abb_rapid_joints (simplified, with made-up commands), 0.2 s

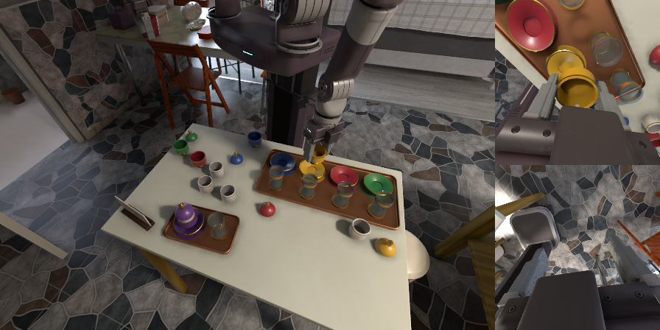R joints 53 12 35 98 0 35 -53, 277 -473 1099, 0 0 -100, 0 -100 0, 94. L joints 69 27 51 116 -2 -14 9, 133 376 931, 0 -1 -100, 97 -24 1, 55. Torso joints 862. Base. Camera 588 647 1433, -39 -54 -74, -79 62 -4
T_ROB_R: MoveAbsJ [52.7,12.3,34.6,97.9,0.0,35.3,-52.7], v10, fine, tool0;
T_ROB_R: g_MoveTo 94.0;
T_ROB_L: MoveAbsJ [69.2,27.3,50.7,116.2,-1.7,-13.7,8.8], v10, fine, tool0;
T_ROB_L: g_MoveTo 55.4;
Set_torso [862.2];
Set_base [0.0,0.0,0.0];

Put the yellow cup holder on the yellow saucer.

T_ROB_R: MoveAbsJ [52.7,12.5,33.6,98.5,0.0,35.5,-52.6], v20, fine, tool0;
T_ROB_L: MoveAbsJ [73.8,32.4,53.8,114.9,0.5,-20.5,4.6], v200, fine, tool0;
T_ROB_L: g_MoveTo 45.9;
Set_torso [859.9];
Set_base [0.0,-0.1,0.0];
